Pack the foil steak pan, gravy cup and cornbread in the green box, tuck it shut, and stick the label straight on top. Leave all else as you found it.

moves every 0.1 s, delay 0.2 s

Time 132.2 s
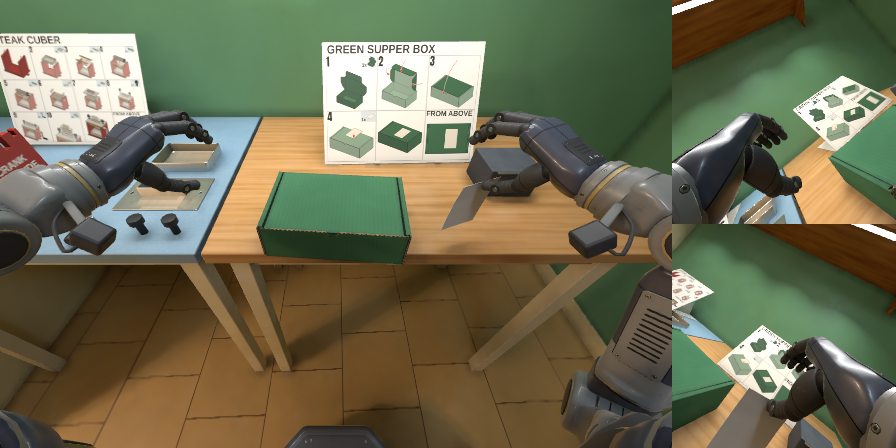C545 R561554341467564569473423558059t515510624i521584625m504584625r488585621l472587609e599613267 L446554341533564569473577442060t515491625i521416625m504416625r487415621l473413609e378579238 E500545

Rt500499500
hold
hold
hold
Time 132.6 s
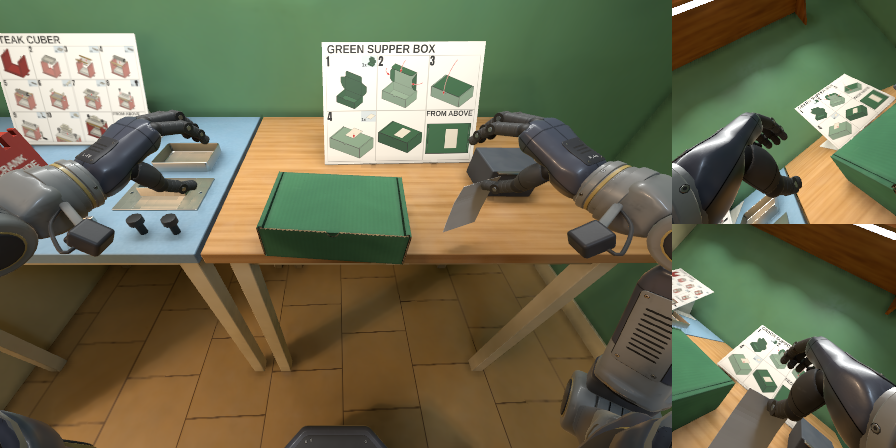C545 R561554341467564569473423558059t514510625i521584625m504584625r488585621l472587609e599614267 L445554340532564569473576441060t515491625i521416625m504416625r487415621l473413609e378580237 E500545

R499499499t501499500
hold
hold
hold
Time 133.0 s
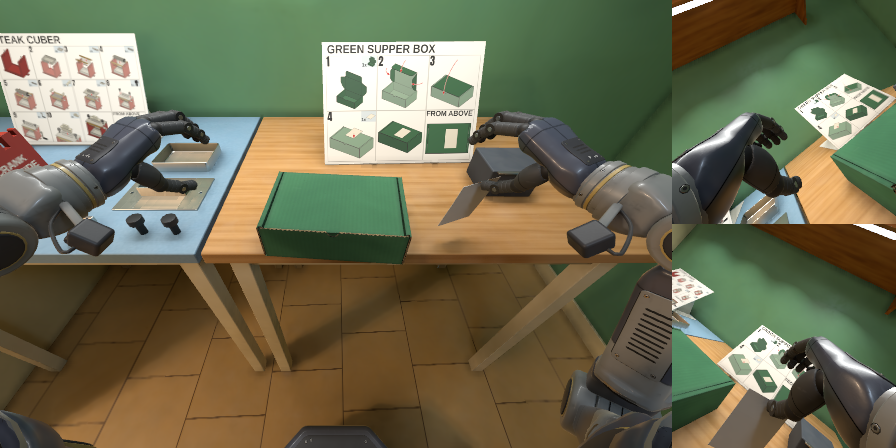C545 R560554341467564569473423558059t515510625i521584625m504584625r488585621l472587609e599613267 L445554340532564569473576441060t515491625i521416625m504416625r487415621l473413609e378579238 E500545

hold
hold
hold
hold
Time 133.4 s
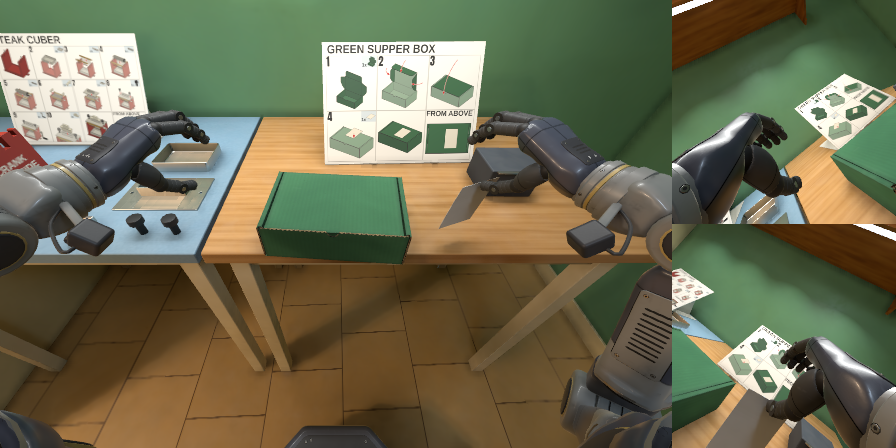C545 R560554341467564569473424558060t515509625i521584625m504584625r488585621l472587609e599613267 L445554340532564569473576441060t515491625i521416625m504416625r487415621l473413609e378579238 E500545

Rt500499499
hold
hold
hold
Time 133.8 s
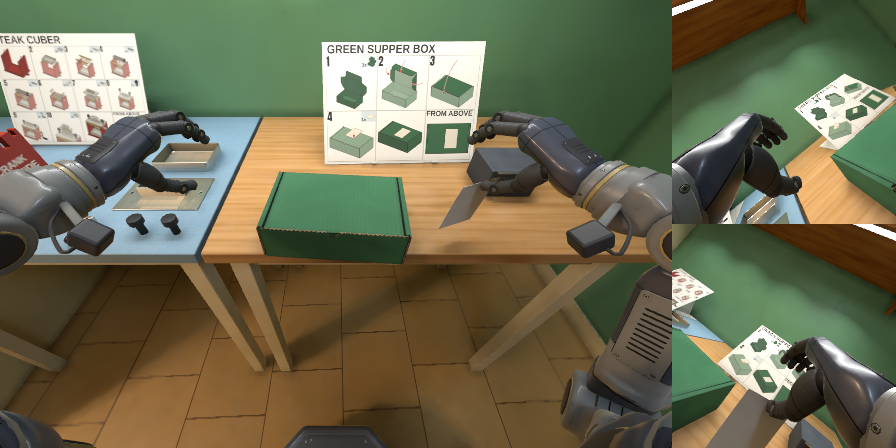C545 R560554341467564569473424558060t515509624i521584625m504584625r488585621l472587609e599613267 L445554340532564569473576441060t515491625i521416625m504416625r487415621l473413609e378579238 E500545

hold
Rt500502501i500493500m500493500r500493500l500494500 L509503494502505505500t500507500i500492500m500493500r500493500l500495499
Ri500488500m500488500r500488500l500489500 L518506489503509511500t500512500i500487500m500488500r500488500l500491497
Ri500488500m500488500r500488500l500489500 L522508487503510513500
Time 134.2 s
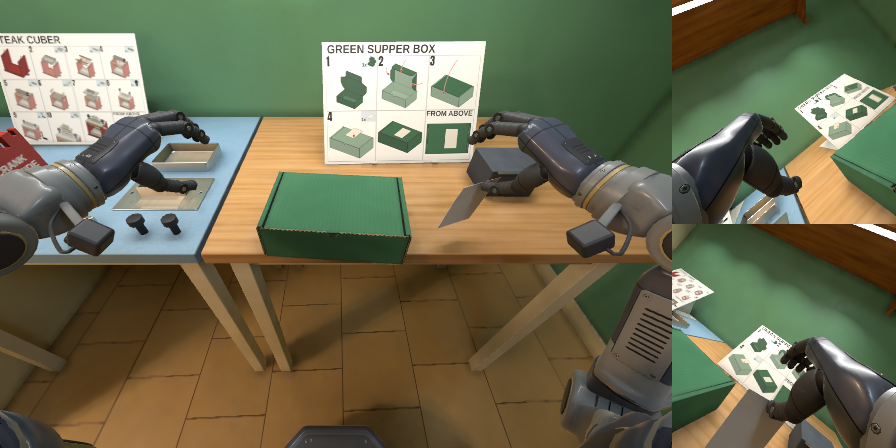C545 R560554341467564569473424558061t515508624i521584625m504584625r488585621l472587609e599613267 L446554340532565569472576442060t515491625i521416625m504416625r487415622l473413609e378579238 E500545

Ri500488500m500488500r500488500l500490500 L523509486503511514500l500495498
Rt500503500i500499500m500500499r500495500 L523508486504512514500e498492506
Rt500508499i500500499m500502499 L522508487504512513500e498490507
Rt500511499i500499499m500500499r500499500 L523509487503511513500e498491511
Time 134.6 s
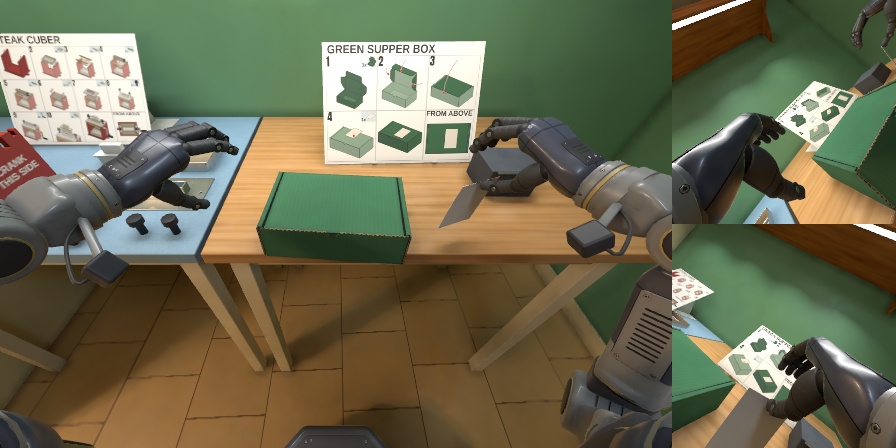C545 R560554341467564569473424558044t515510625i521569626m504569626r488569622l472573610e599613267 L456558335530568567448571452084t515503625i521404625m504404625r487404622l473405607e377578239 E500545

Ri500496499m500497500r500497500l500496500 L524509486503511514500
Rt500505500m500496500r500496500l500496500 L523508486503512514500
Rt500504500i500496500m500496500r500495500l500495500 L523508486503512513500
Rt500504500i500496500r500496500l500496500 L523508487503511513500
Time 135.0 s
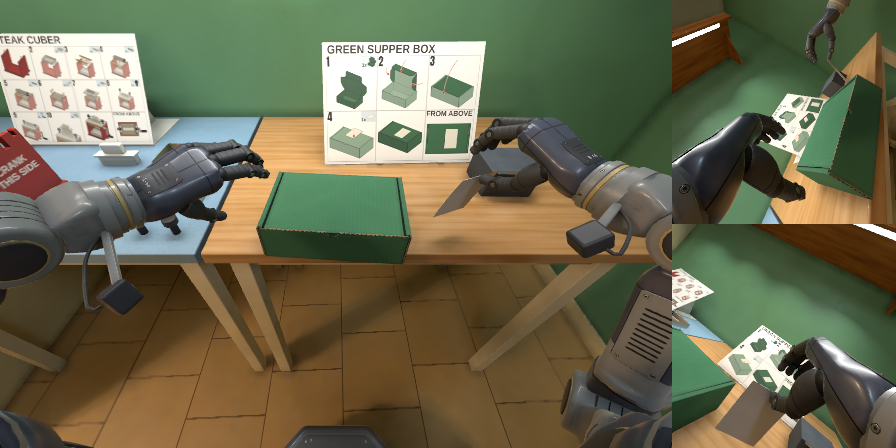C545 R560554341467564569473424558033t515521624i521568624m504569625r488567622l472569610e599613267 L466562329527570566427560467084t515503625i521404625m504404625r487404622l472403606e376574243 E500545

Rm500497500r500496500l500496500 L523508487503511514500
Rt500504500i500497500m500497500r500497500l500496500 L523508486503511513500e501481522
Ri500497500m500497500r500497500 L523509486503511513500e503478523
Rt500504499i500497500m500497500r500497500l500497500 L523509486504512514500e504478525
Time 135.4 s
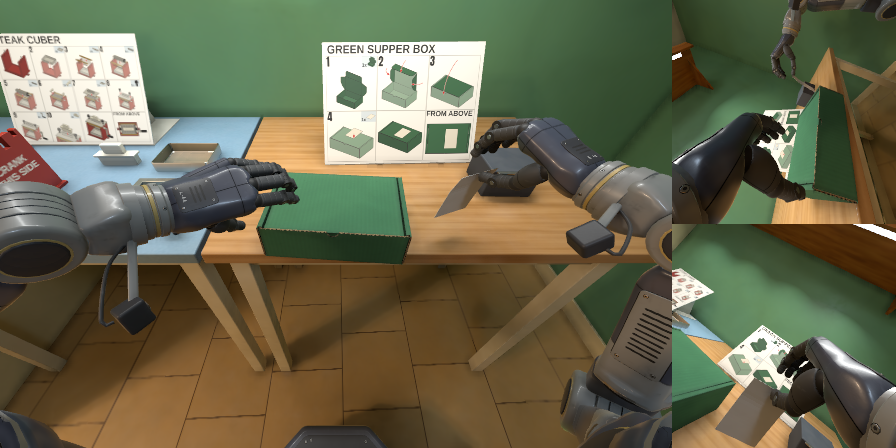C545 R560554341467564569473423558025t516525624i521563624m504565625r488562622l472564610e599613267 L476566324523573565412543483084t515503625i521404625m504404625r487404622l472403606e376568252 E500545

Rt500505499i500496500m500496500r500496500l500497500 L523508486504512514500e507478528
Rt500506499i500496500m500496500l500497500 L523508486503511513500e510475529
Rt500506499i500495499m500496499r500497500l500497500 L523509487503511513500e513474530
Rt500507499i499495499m500496500r500497500l500497500 L523513487503511513500e516476531
